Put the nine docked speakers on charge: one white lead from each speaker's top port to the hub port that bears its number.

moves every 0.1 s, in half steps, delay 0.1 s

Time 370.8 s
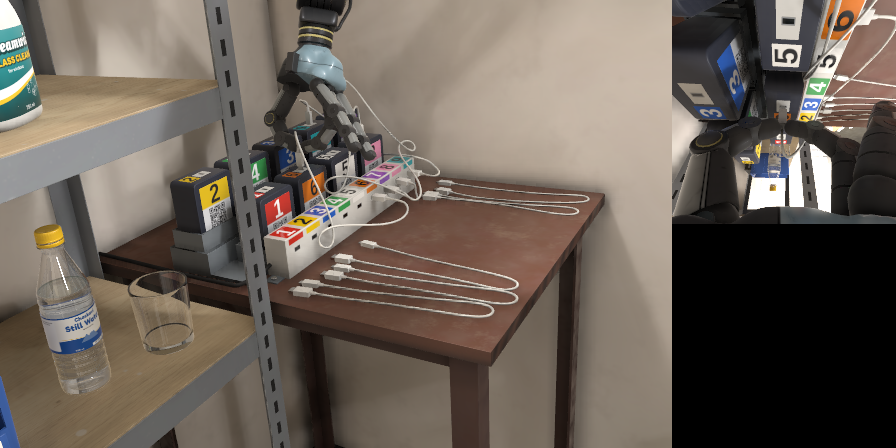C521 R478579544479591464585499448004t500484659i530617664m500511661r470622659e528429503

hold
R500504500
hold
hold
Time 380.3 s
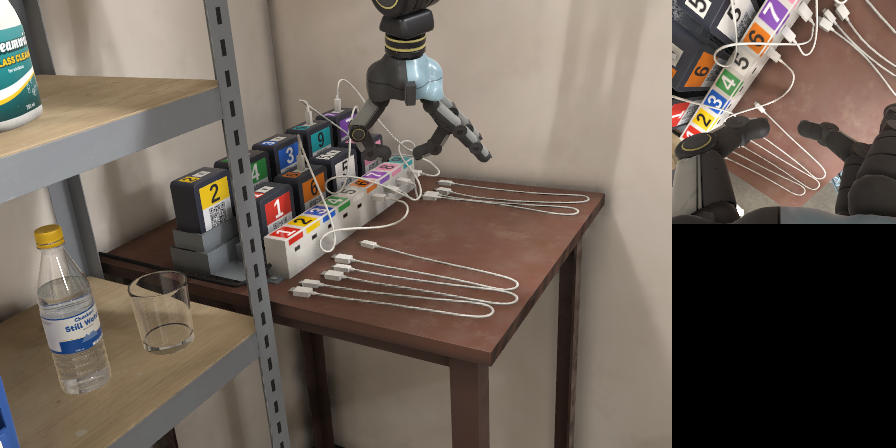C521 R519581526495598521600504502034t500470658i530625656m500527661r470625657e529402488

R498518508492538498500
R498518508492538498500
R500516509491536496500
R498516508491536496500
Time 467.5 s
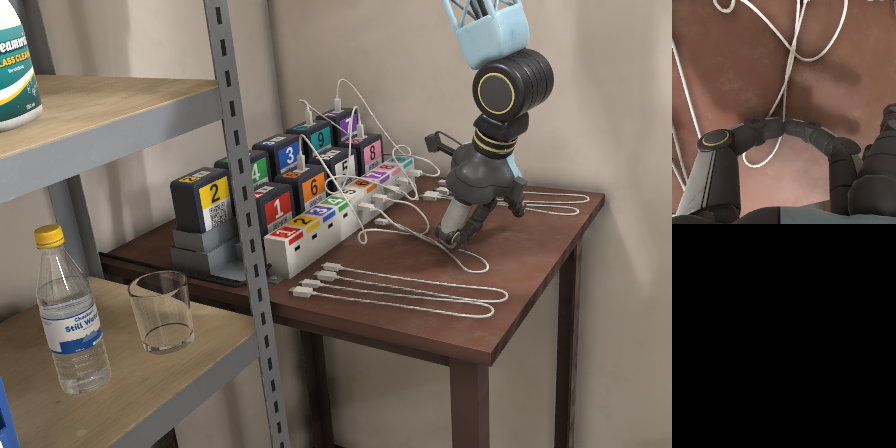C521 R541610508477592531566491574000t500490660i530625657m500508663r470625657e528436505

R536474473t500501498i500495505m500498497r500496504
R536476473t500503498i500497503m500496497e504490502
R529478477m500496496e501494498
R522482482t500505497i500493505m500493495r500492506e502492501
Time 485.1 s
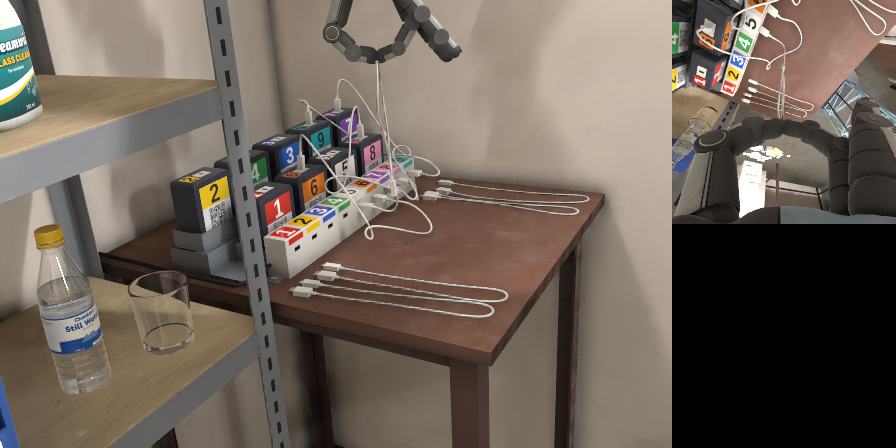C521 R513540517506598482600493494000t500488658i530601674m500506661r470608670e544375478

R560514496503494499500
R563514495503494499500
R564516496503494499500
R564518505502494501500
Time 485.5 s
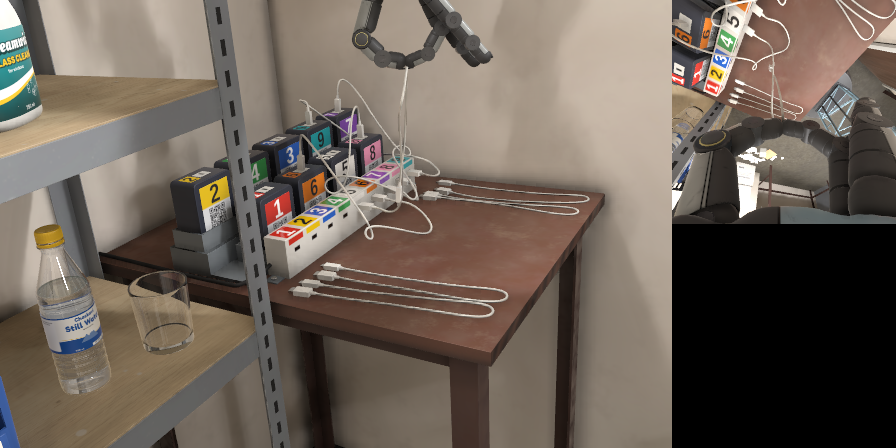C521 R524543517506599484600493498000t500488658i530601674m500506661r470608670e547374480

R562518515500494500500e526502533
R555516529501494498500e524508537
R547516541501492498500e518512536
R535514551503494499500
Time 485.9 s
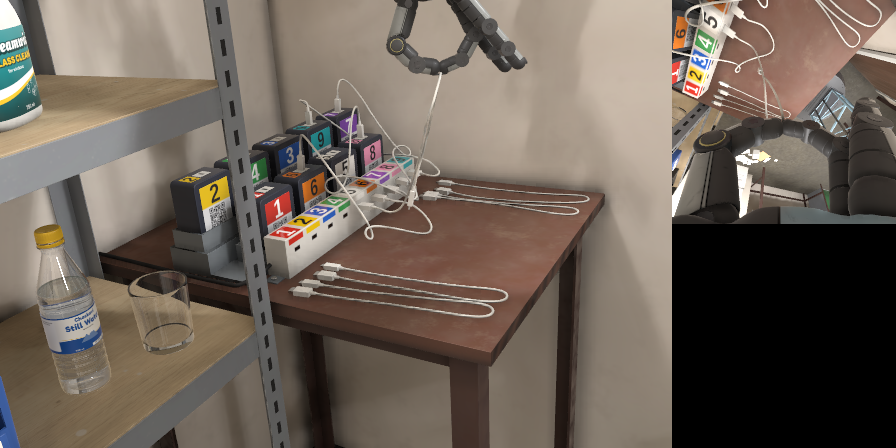C521 R538547521507599485600493503000t500488658i530601674m500506661r470608670e553374488

R528514556503496499500m500491495
R524514559m500492495
R521516562500498500500
R517516564
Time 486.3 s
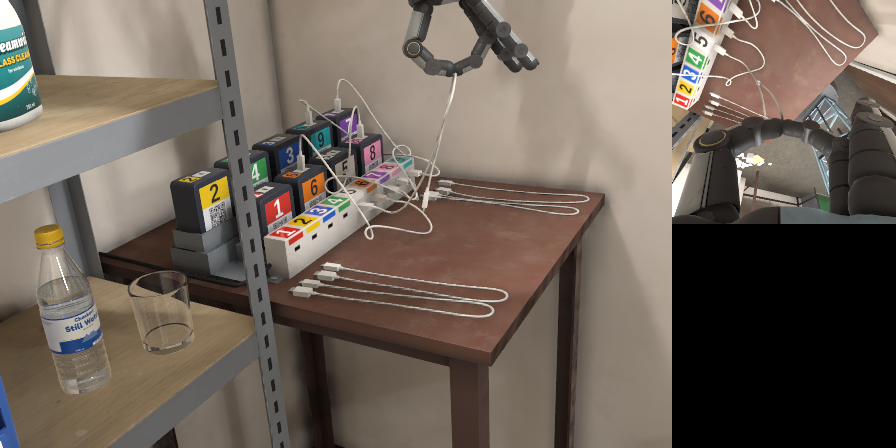C521 R544550532508599486600493505000t500488658i530601674m500506661r470608670e555379495

R513518563
R506520559
R500522554
R496520545
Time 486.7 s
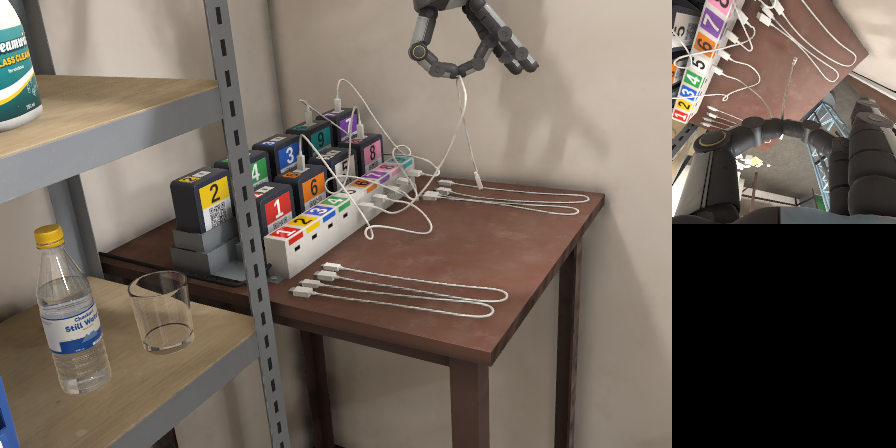C521 R546554543508599486600493506000t500488658i530601674m500506661r470608670e556384501

R497516532502500501500
R498508517
hold
hold
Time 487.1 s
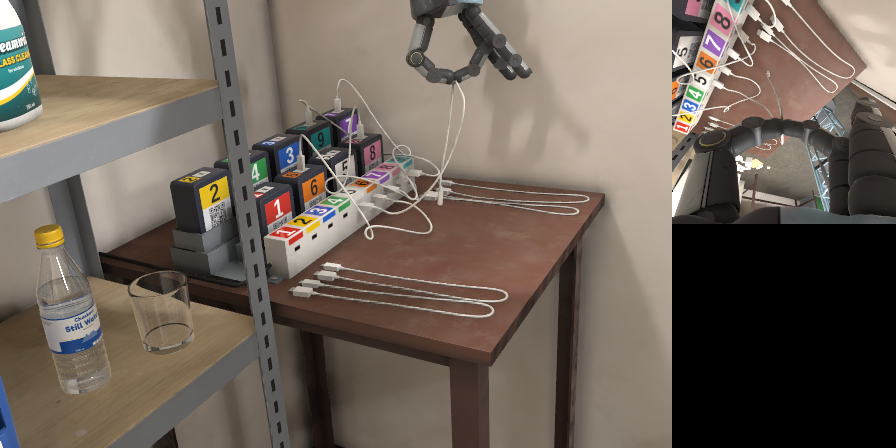C521 R545557550508599486600493506000t500488658i530601674m500506661r470608670e555388505

hold
hold
hold
hold
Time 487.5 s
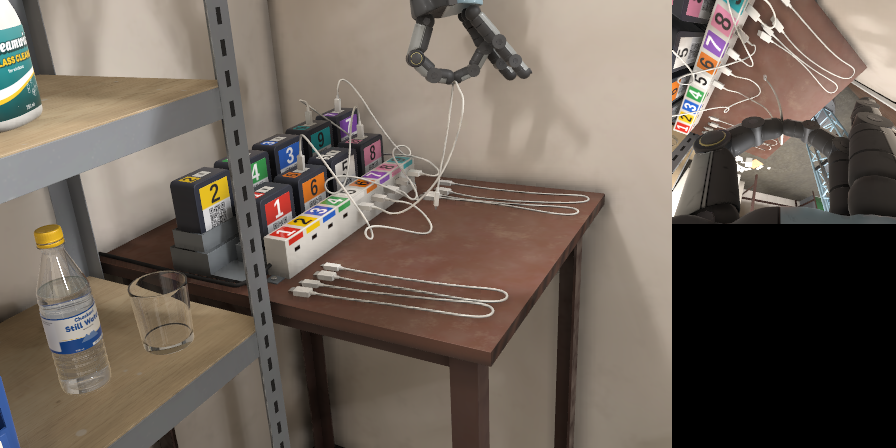C521 R545557550508599487600493506000t500488658i530601674m500506661r470608670e555388505

hold
hold
hold
hold
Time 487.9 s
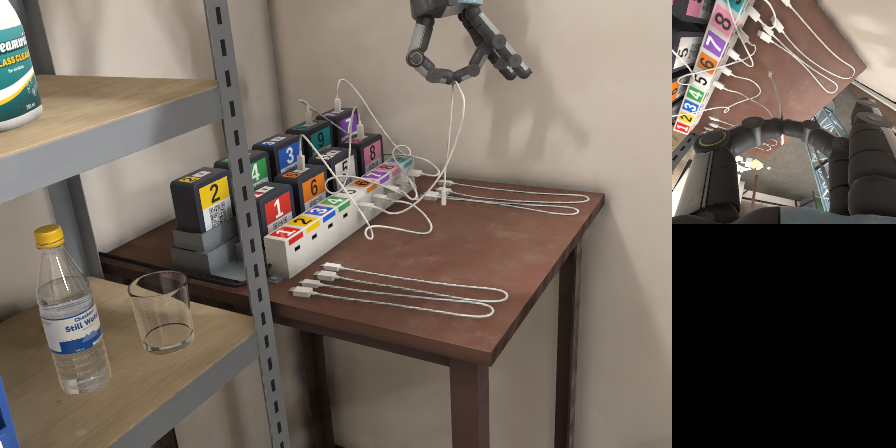C521 R545557550508599487600493506000t500488658i530601674m500506661r470608670e555388504

hold
hold
hold
hold
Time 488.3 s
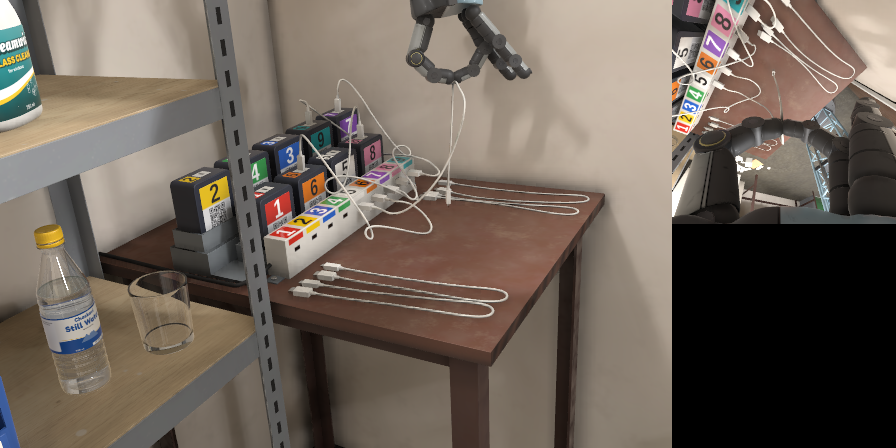C521 R545557550508599487600493506000t500488658i530601674m500506661r470608670e555388504

hold
hold
hold
hold
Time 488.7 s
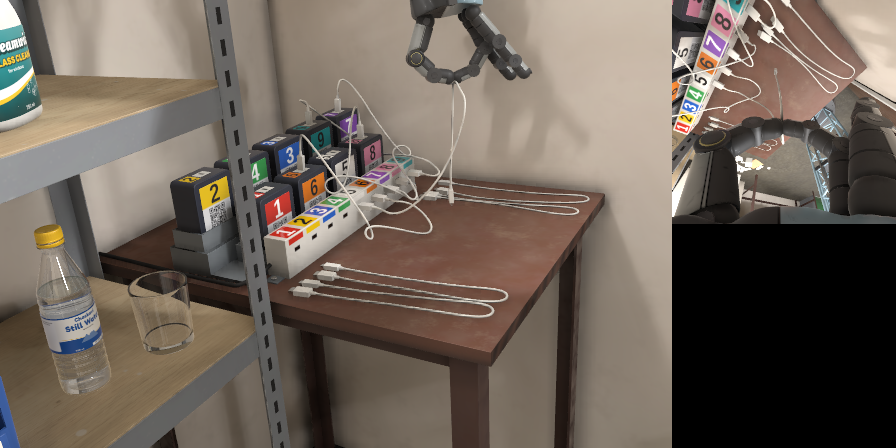C521 R545557550508599487600493506000t500488658i530601674m500506661r470608670e555388504

hold
hold
hold
hold
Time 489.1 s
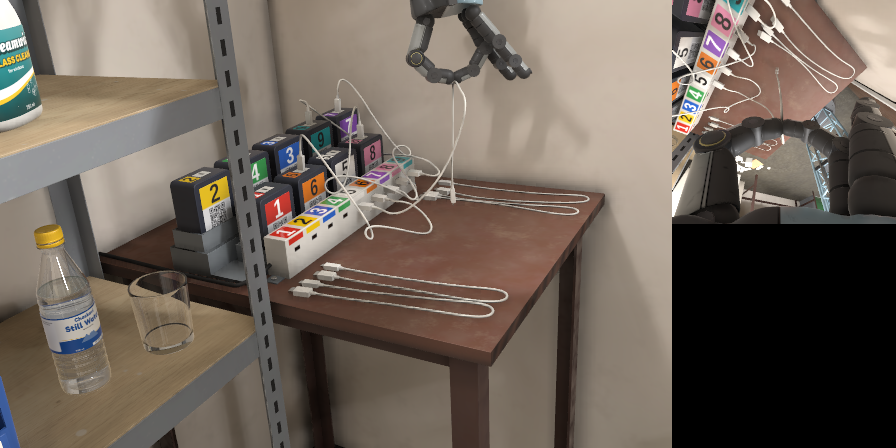C521 R545557550508599487600493506000t500488658i530601674m500506661r470608670e555388504

hold
hold
hold
hold
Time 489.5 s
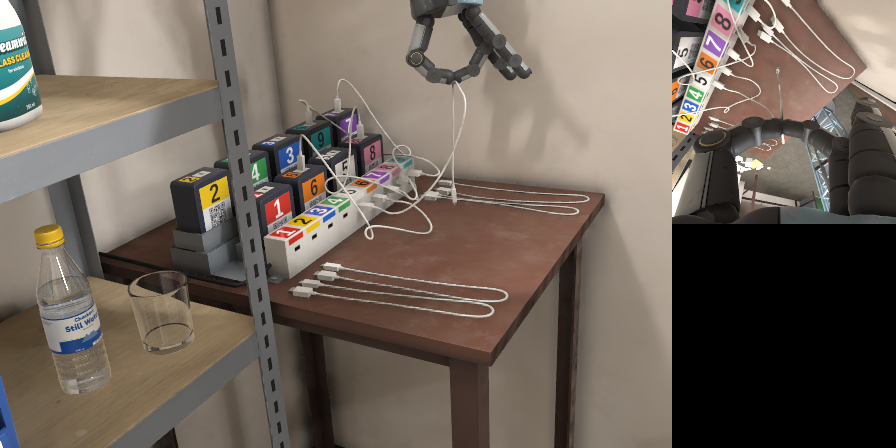C521 R545557550508599487600493506000t500488658i530601674m500506661r470608670e555388504

hold
R498506490
R496516480498500499500
R495528466
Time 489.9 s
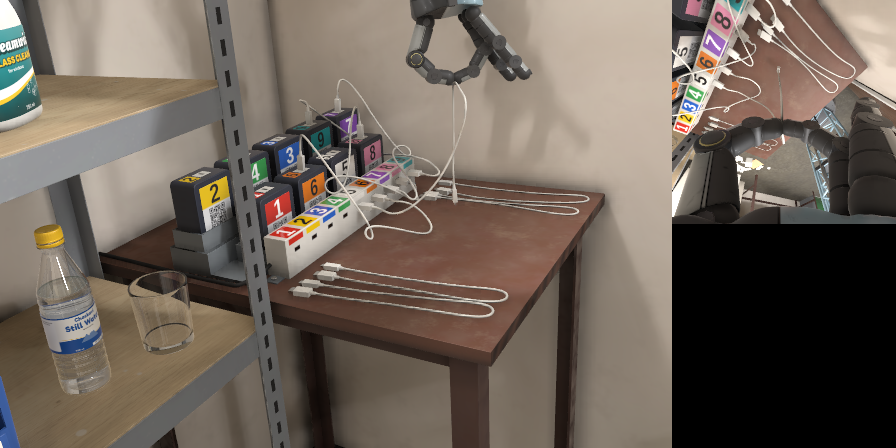C521 R545558549508599487600493506000t500488658i530601674m500506661r470608670e555388504

R495534460497500501500
R498538454497500501500e497516510
R503542454
R503544454497500501500
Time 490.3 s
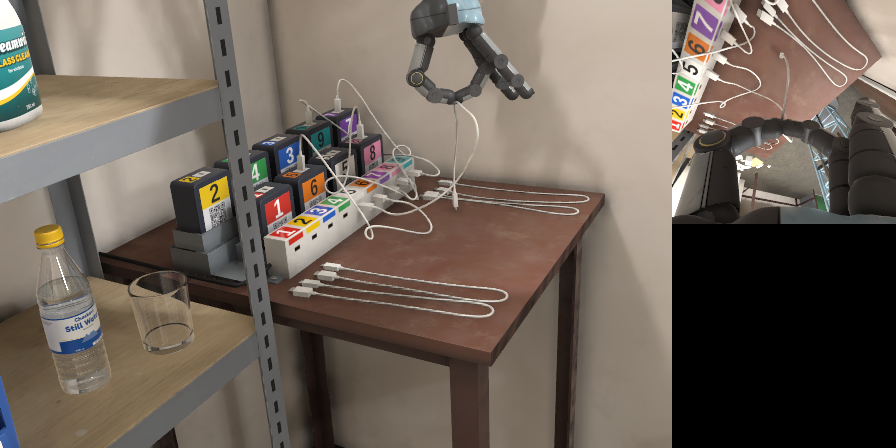C521 R545566540508599485600493506000t500488658i530601674m500506661r470608670e553392506

R500544455
R501544453501500498500
R504544453505500498500
R502544452510500498500
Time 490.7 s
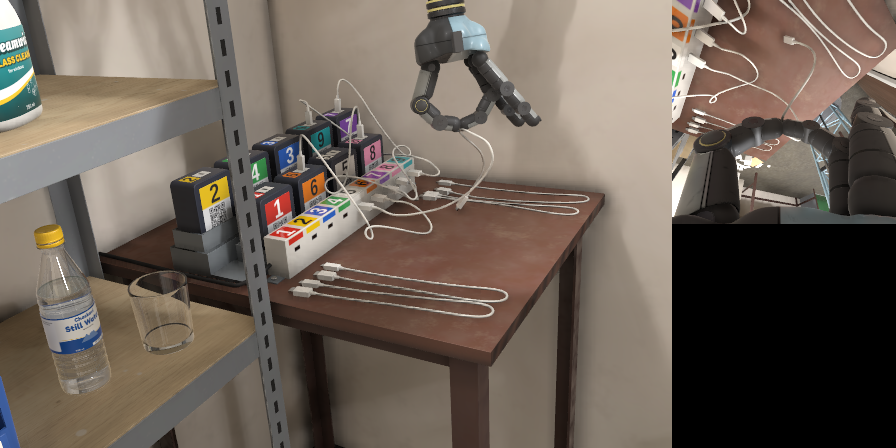C521 R545575531508599485600493506000t500488658i530601674m500506661r470608670e549397507

R503544454513500500500
R503544454513498500500
R503544454513498500500
R501544453512500499500
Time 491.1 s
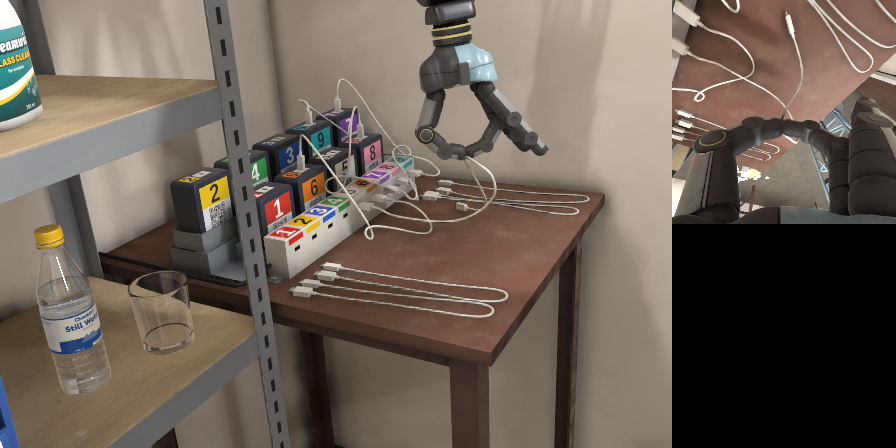C521 R545583523508599493599492506000t500488658i530601674m500506661r470608670e545401505

R504546453512500499500
R502546456512498499500
R503546454512498499500
R502546456513500500500
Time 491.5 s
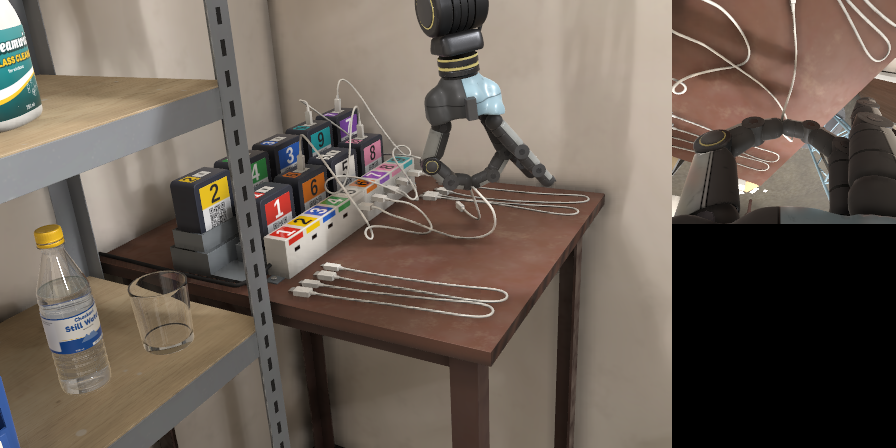C521 R546594513509600502599491506000t500488658i530601674m500506661r470608670e536410503

R503546454513500500500
R502548456513498500500
R503548459512498499500
R503550459512500499500e454556475
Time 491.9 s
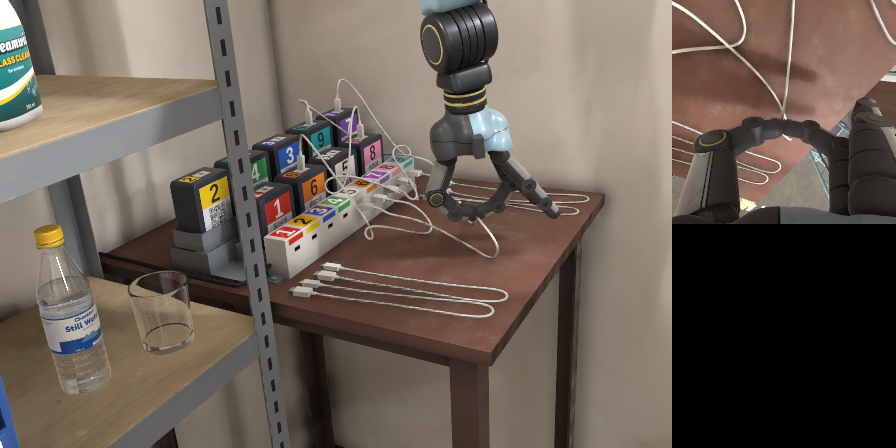C521 R546602505509599510599490506000t500488658i530601674m500506661r470608670e531417501

R501546462512500499500e459558475
R500540469511498501500e463550475
R502530479e474540480
R502516487504500500500e486522488
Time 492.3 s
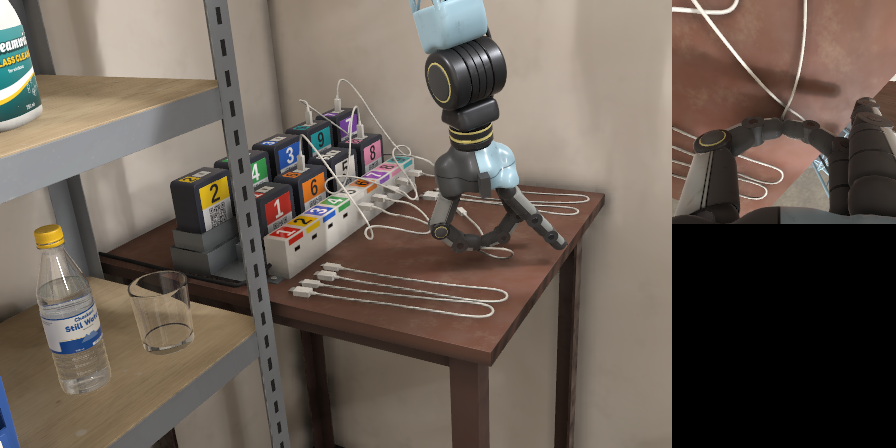C521 R546611498509598517599490506000t500488658i530601674m500506661r470608670e522429496

Re496504498
hold
R502500501
hold
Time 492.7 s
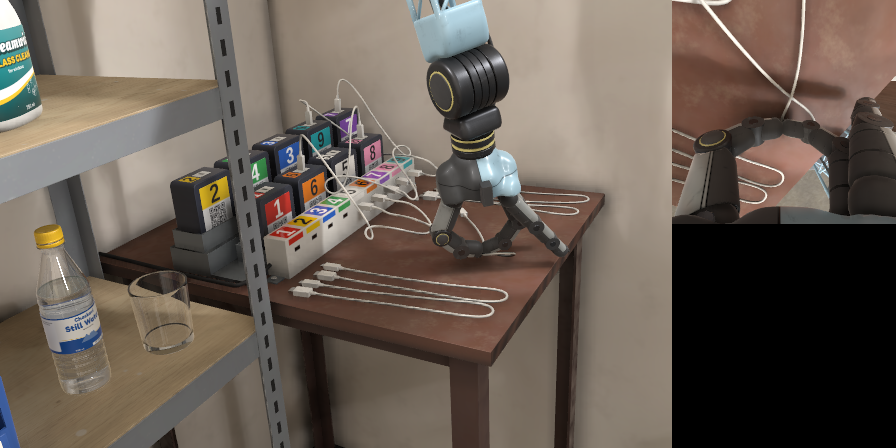C521 R546612497509598518599490506000t500488658i530601674m500506661r470608670e521431495

hold
hold
R500502500t500503498i500508495m500494496r500501499
R500506500t500499499i500509494m500501498r500505496
R500508500t500494500i500516489m500509499r500514489
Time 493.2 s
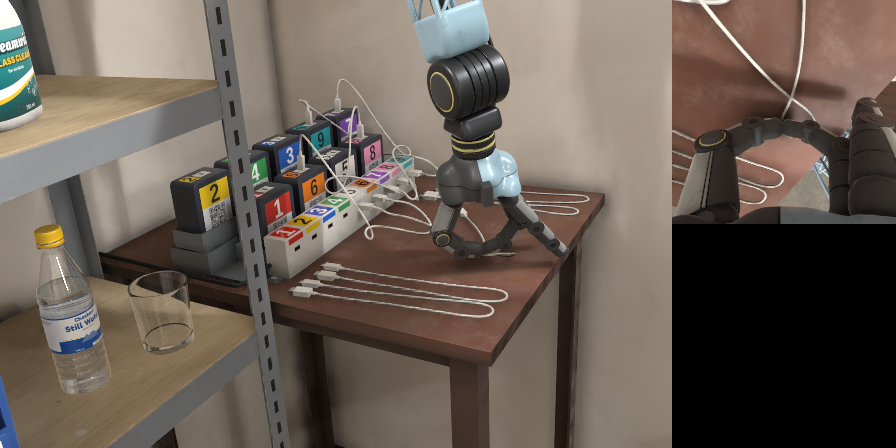C521 R546613498509598518599490506000t500487658i530604673m500506661r470607671e521432495

R500506500t500492500i500521484m500512499
R500504500
R500500500i500510492
R500490500i500504496
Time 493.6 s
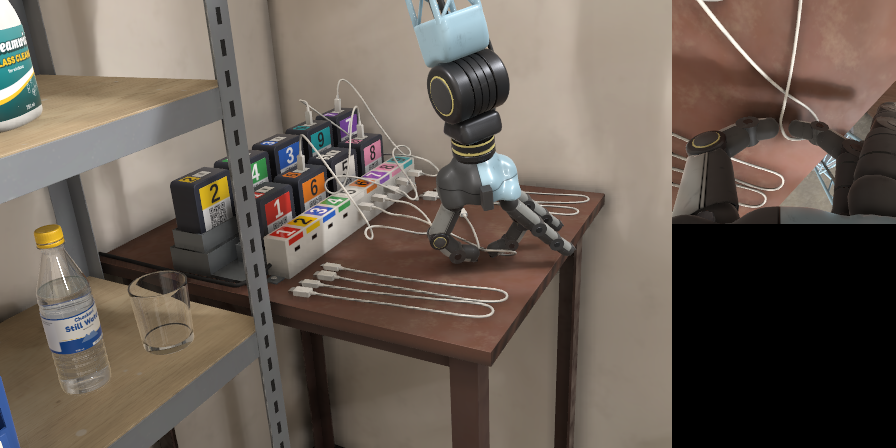C521 R546614498509598518599489506014t500480658i530623658m500517660r470618663e521433495

R500476500r500505496
R500462509
R501452525r500505496
R501446556507500499500r500504496e509446487
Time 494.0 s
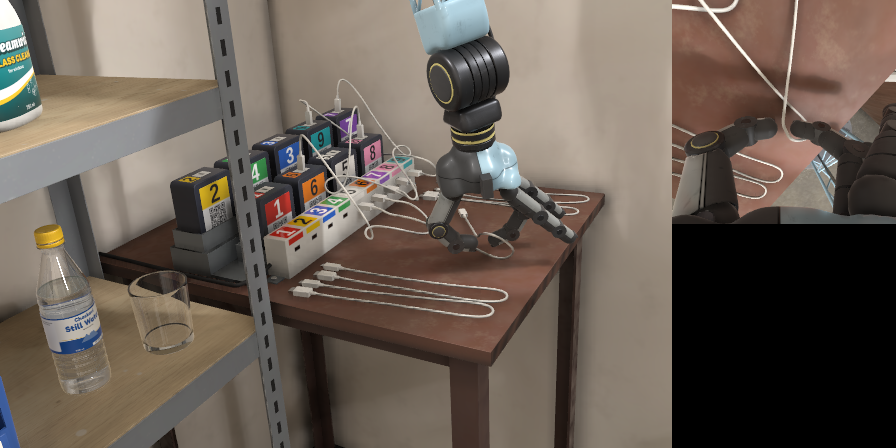C521 R546607499509598518599490506015t500479658i530625657m500518660r470622660e522426495

R503450584513498500500r500503497e503454481
R501464601521496499500e493476479
R501480610523498498500
R502504608526498497500
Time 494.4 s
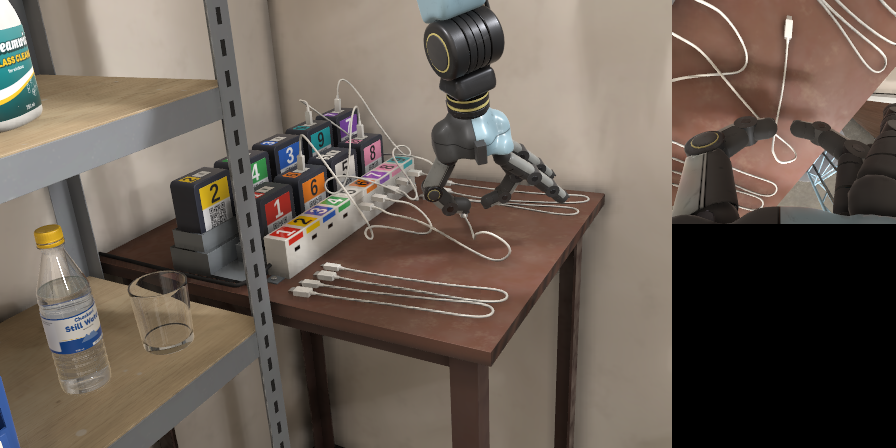C521 R547599519509595530599489506016t500479658i530625657m500518660r470624657e523420492

R502522604525498499500
R502528581521498499500
R501522561516498499500
R500514531
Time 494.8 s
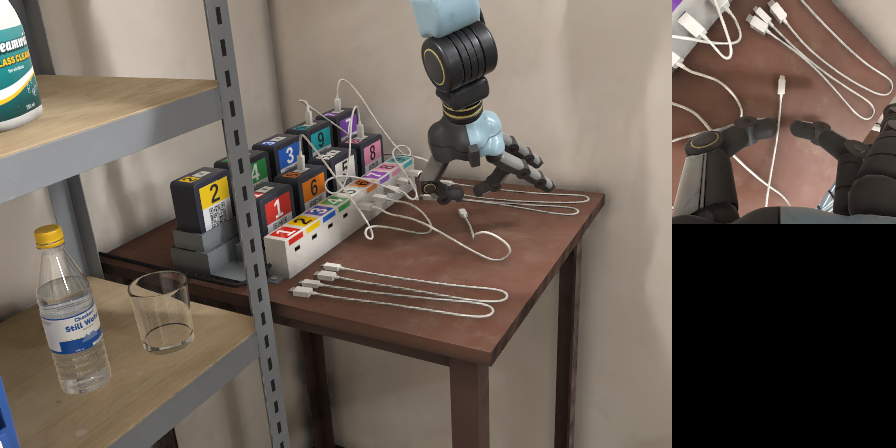C521 R547603535509591541599487506016t500479658i530625657m500518660r470624657e521427493

hold
hold
R501500498502500501500
hold
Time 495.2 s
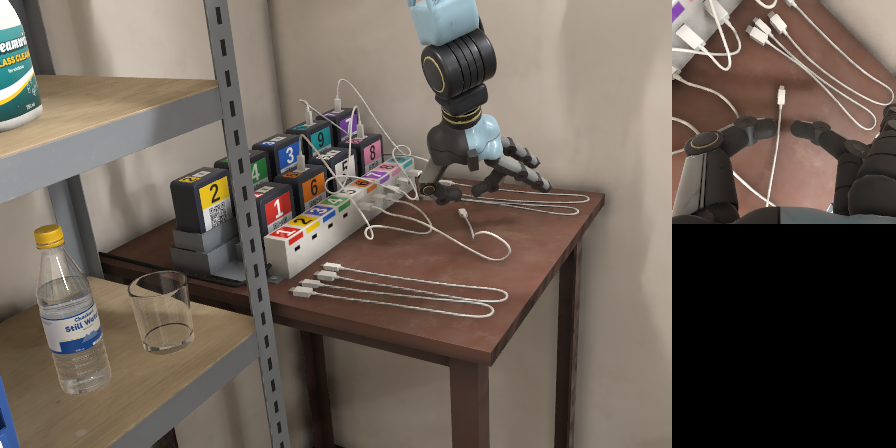C521 R547604538509589544599487506016t500479658i530625657m500518660r470624657e520430493

hold
hold
R499512511
R498524521500502500500
R498534530500504500500
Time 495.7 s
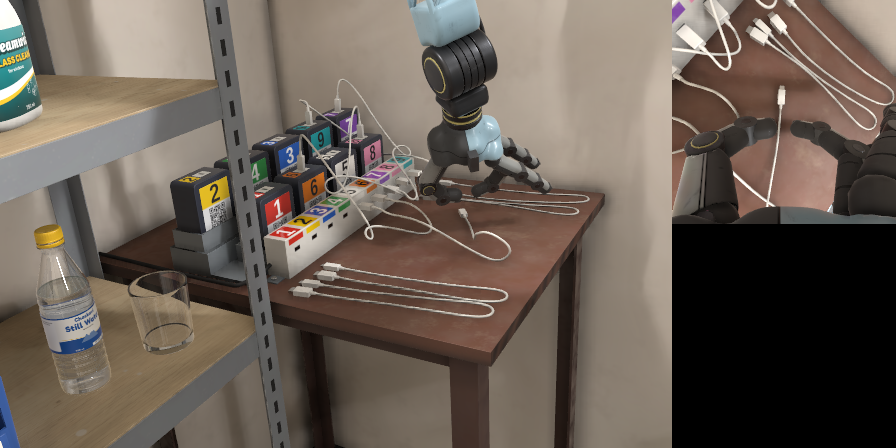C521 R547605538509589545599487506016t500479658i530625657m500518660r470625657e520431493

R498536530500504500500
R499534524
R500530513e495532502
R499522506e496524500
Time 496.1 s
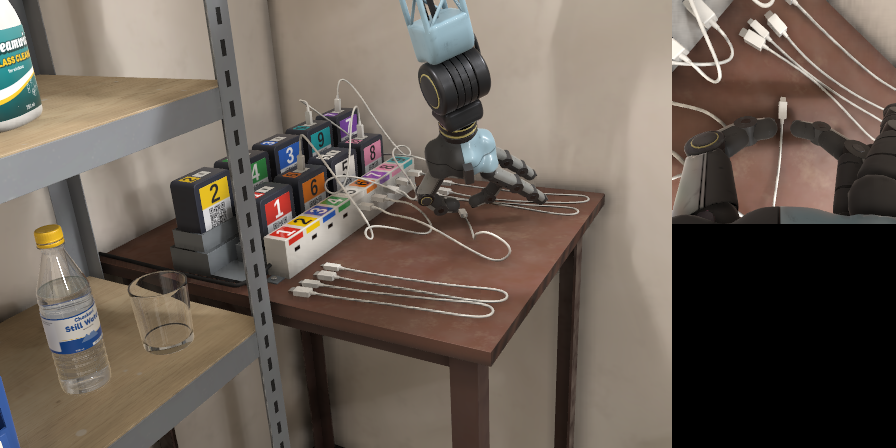C521 R546612544510589544599487504016t500479658i530625657m500518660r470625657e520438496

R499516502
hold
hold
hold
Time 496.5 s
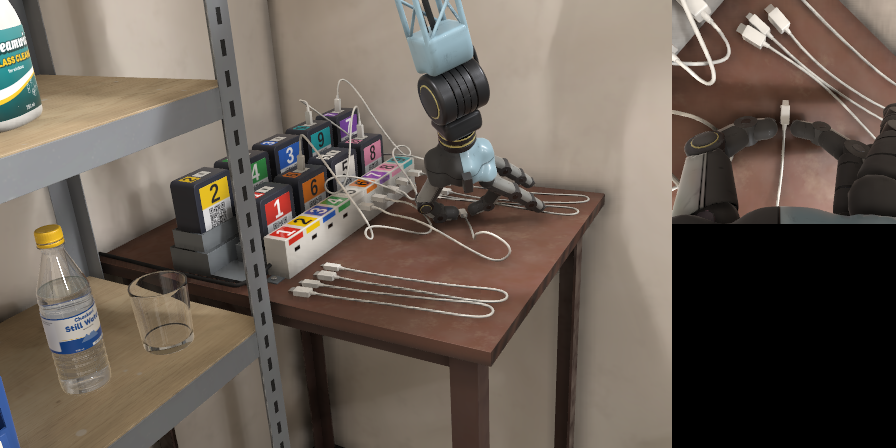C521 R546615545510589544599487504015t500480658i530625657m500518660r470625657e519441496

hold
hold
R501502498
R501504498
hold
hold
Rt500500501
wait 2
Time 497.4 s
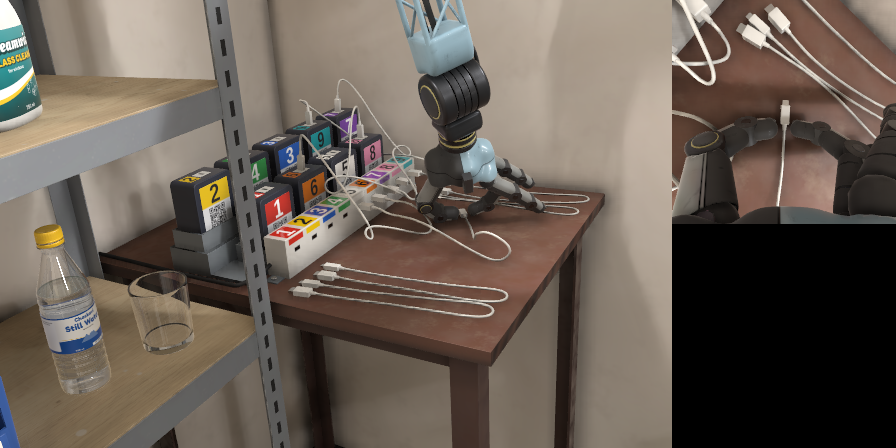C521 R546615545510589544599487503015t500480657i530625657m500518660r470625657e520441496

Rt500503501m500497500
Rt500504500m500495500
hold
R502504501t500504500m500495500
Rm500495500
R502502501t500503501m500495500
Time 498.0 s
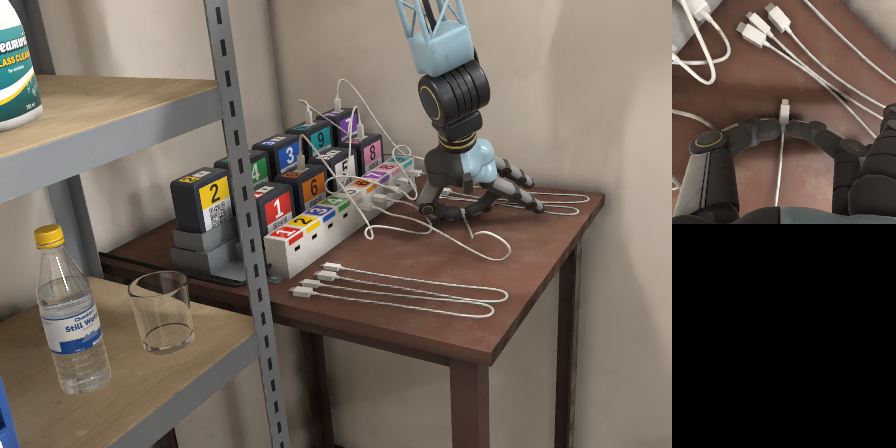C521 R546615545510589544599487504006t500484657i530625657m500513660r470625657e520442496

Rt500502498i500497503m500492495r500497502
Rt500507495i500493506m500485490r500493506
Rt500512492i500493506m500478485r500493506
Ri500492506m500479486r500492506
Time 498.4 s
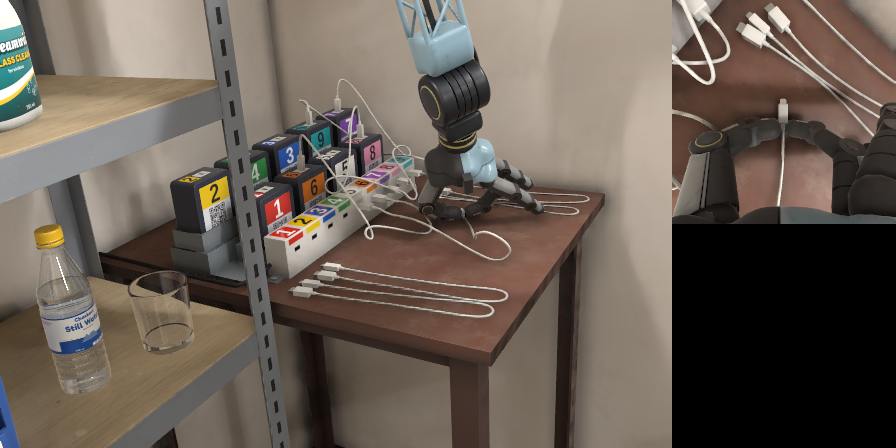C521 R546615545510589544599487504005t500484657i530620661m500512660r470619661e520442496

Rt500513492i500492506m500478485r500492506
Ri500492506r500492506
Ri500492505r500492505
Ri500492505r500492505
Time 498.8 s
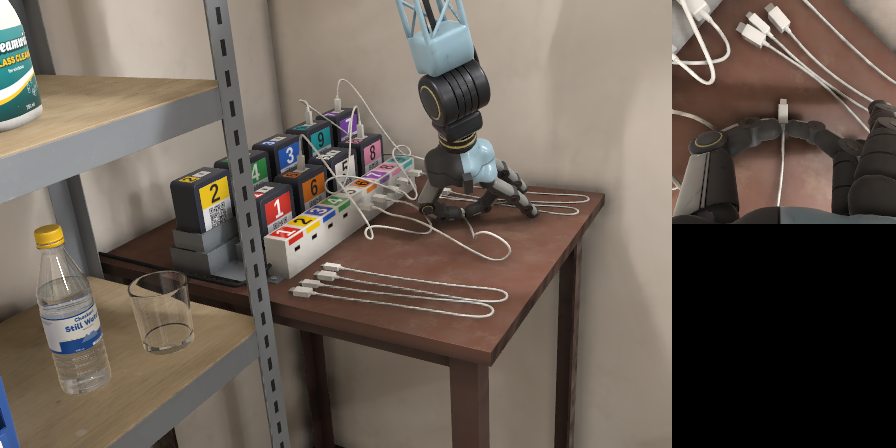C521 R546615545510589544599487504005t500484657i530611668m500512660r470612667e520442496

Ri500492505r500492505
Ri500492505r500492505
Ri500492505r500492505
hold
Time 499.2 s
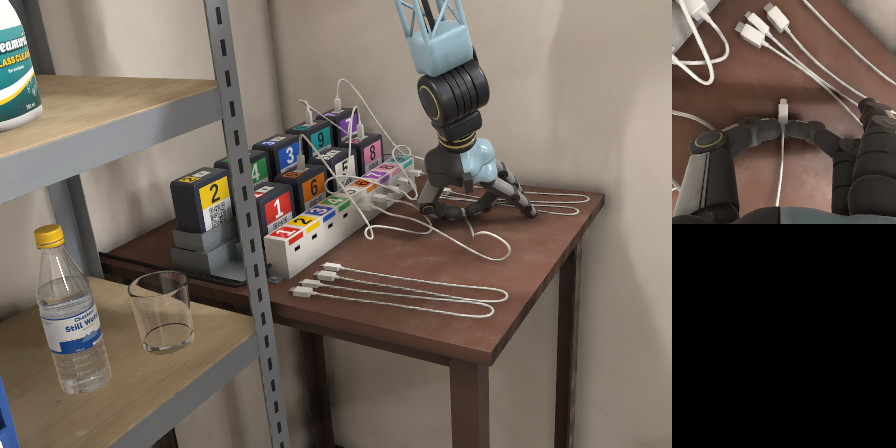C521 R546615545511589544599486503005t500484657i530601674m500512660r470610668e519442495

hold
Ri500512493r500512491
hold
Ri500513492r500512491
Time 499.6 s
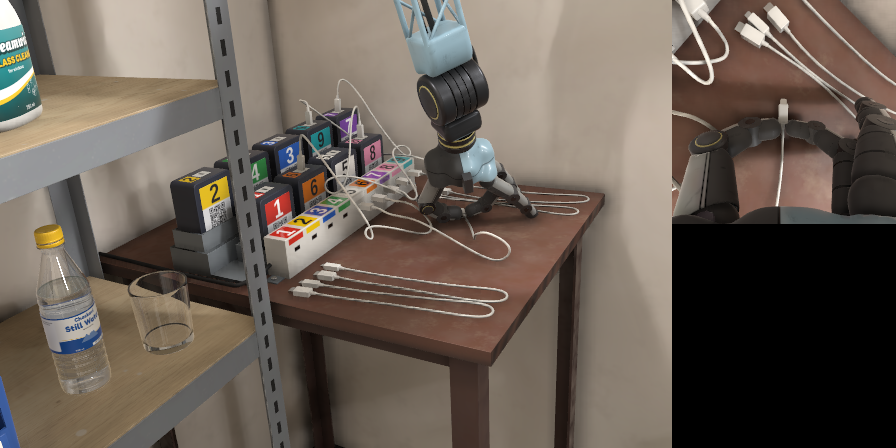C521 R546615545511589544599486503005t500484657i530604672m500512660r470613666e519442495

Ri500511492r500512490
Ri500510492r500507494
Ri500509493r500503497
Ri500510492
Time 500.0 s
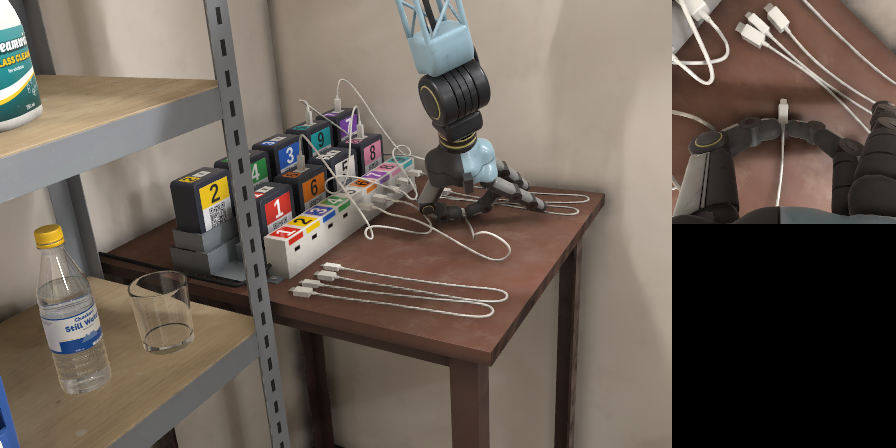C521 R546615545510589544599487504005t500484657i530619662m500512660r470626655e520442496

hold
hold
Rt500507496i500500499m500488493
Rt500499500i500498502m500499500
Rm500501500
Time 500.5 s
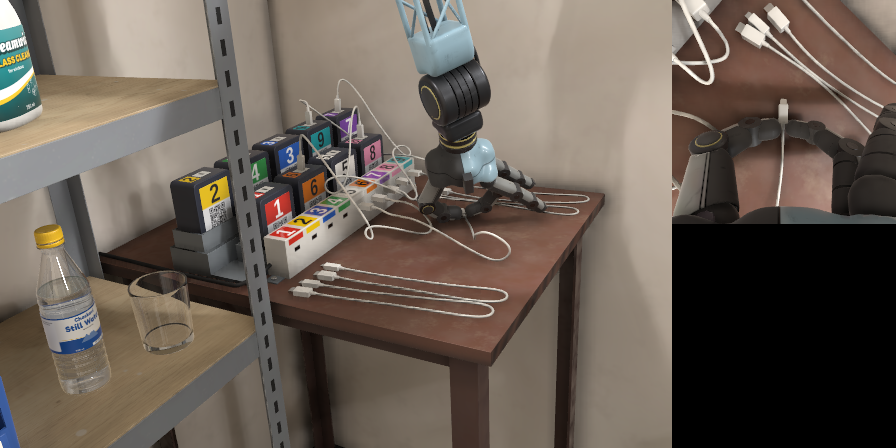C521 R546615545510589544599487504005t500484657i530624658m500512660r470625656e520442496

hold
Rt500498501m500502500
Rt500497501
Rt500494501m500504500
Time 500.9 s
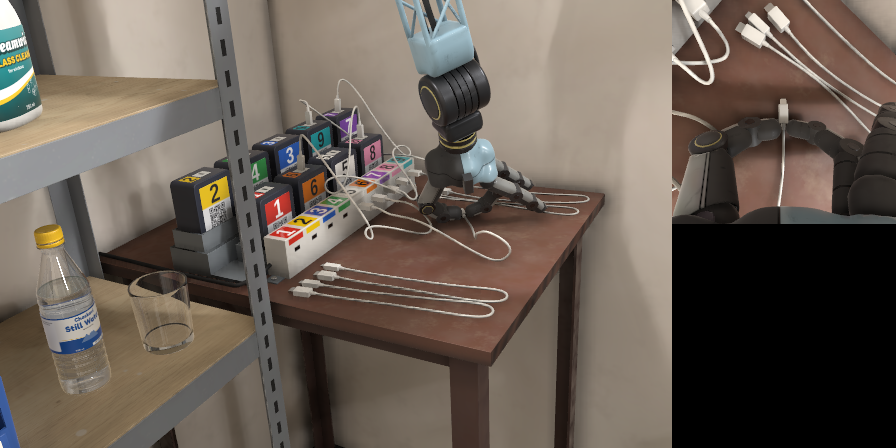C521 R546615545510589544599487504006t500484657i530622660m500514660r470626656e520442496

Rt500493501
Rt500492501m500503500
hold
Rt500494502
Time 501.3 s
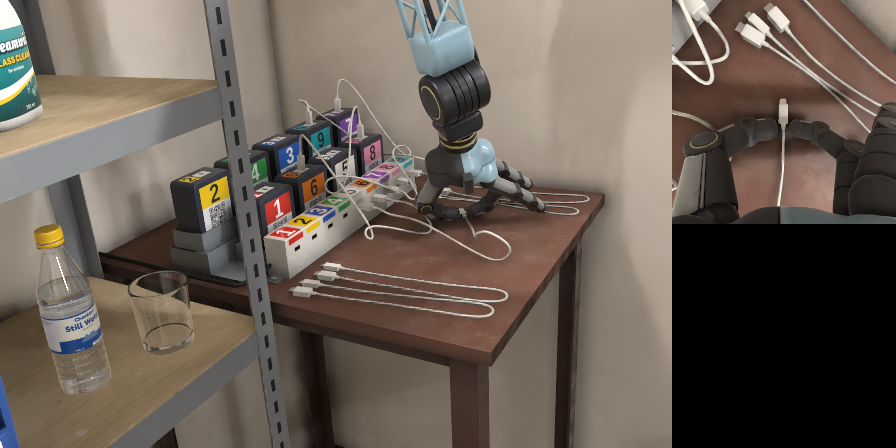C521 R546615545510589544599487504015t500479656i530622660m500517660r470626656e520442496

hold
hold
Rt500497502
hold
Rt500498503
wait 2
Rt500502502i500503497m500496500r500499501
Rt500504501m500494499
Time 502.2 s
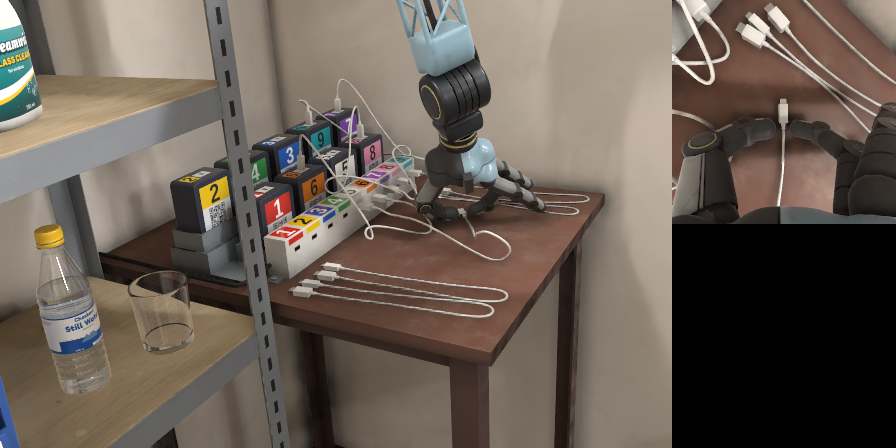C521 R546615545510589544599487504016t500478657i530622660m500517660r470626656e520441497

Rt500504501
Rt500504501m500495500
Rt500504501m500495500
Rm500495500
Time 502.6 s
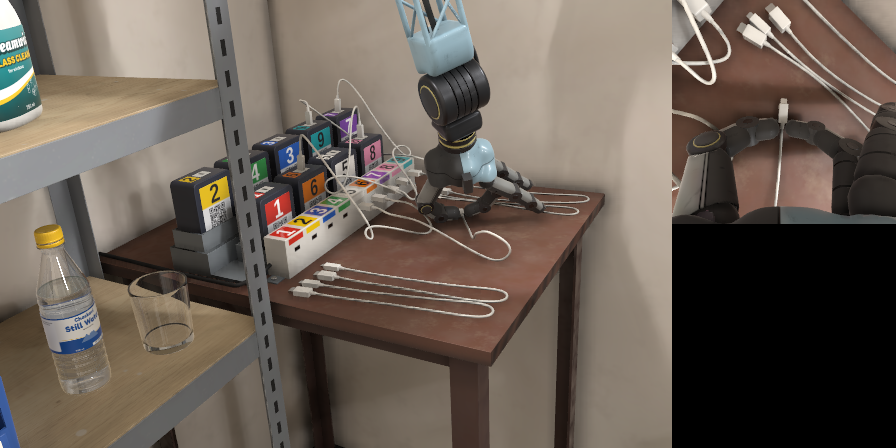C521 R546615545510589544599487504005t500483657i530622660m500511661r470625657e520441496

Rt500501500m500496498
Rt500505497i500499500m500488492r500495504
Rt500510493i500496503m500480485r500493506
Rt500512492i500493506m500478484r500493506
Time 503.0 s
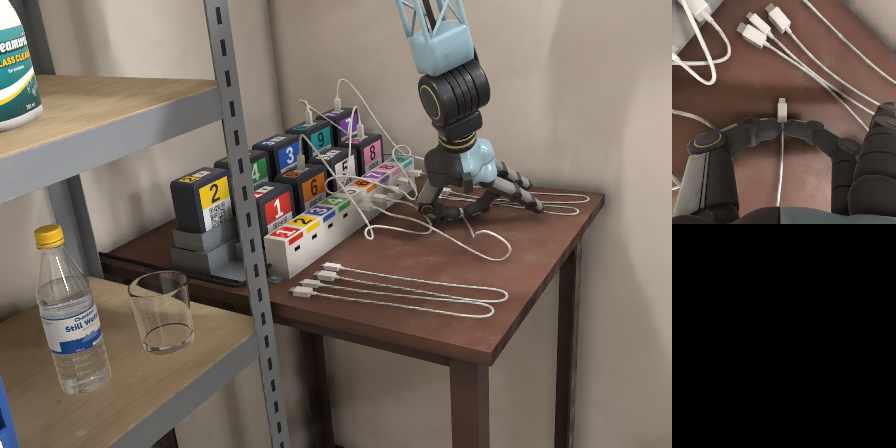C521 R546615545510589544599487504005t500483657i530619662m500511661r470623658e520441496

Rt500514492i500494505m500477484r500492506
R502502501i500495503r500492506
Ri500496503r500492506
Ri500497502r500492505
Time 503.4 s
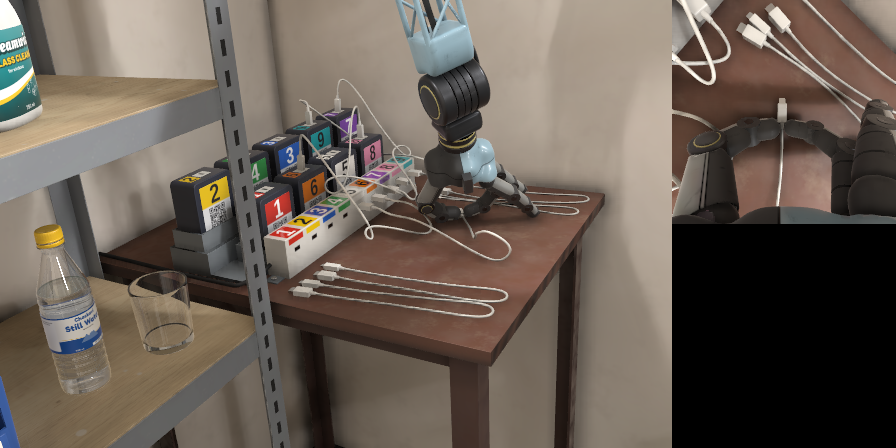C521 R546615545510589544599487504004t500483657i530608671m500511661r470613666e520442496

Rr500492505
Rr500492505
Rr500492505
Ri500499501r500492505
